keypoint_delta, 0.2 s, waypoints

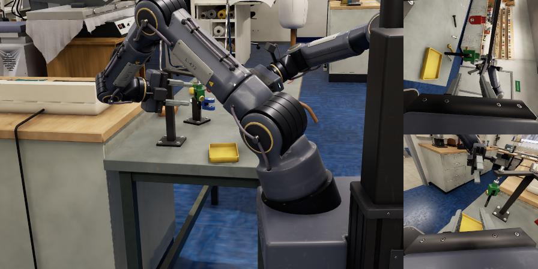R 97 369 1466, -84 43 -33, -45 -21 87, 41. L -56 343 1422, 88 22 43, 21 -98 6, 42. Camera 543, -1 31 95, 100 3 0

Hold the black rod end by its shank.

R484532505475467512492475508 L508532507492464509510467513
